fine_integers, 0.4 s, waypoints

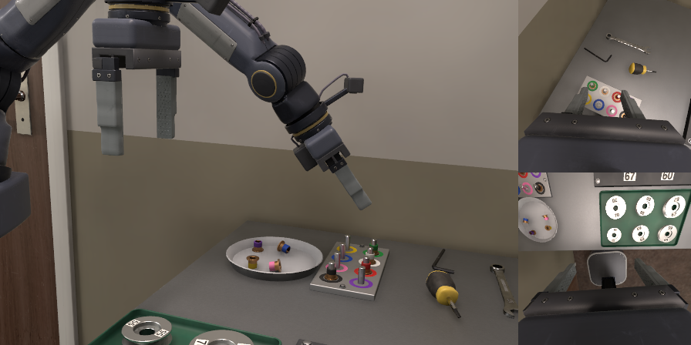R 482 -5 237, 0 0 -100, 0 -100 0, 110. L 701 272 121, 56 17 -81, 28 -96 0, 60. Camera 761 -518 327, -26 94 -22, 96 27 3
48245,-531,23688,31407,2,-31,11000,70109,27173,12098,-28752,-4048,-9358,6044

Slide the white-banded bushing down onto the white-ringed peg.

48226,-508,23687,31409,2,-16,11000,69728,27111,12265,-28974,-4071,-8814,6044
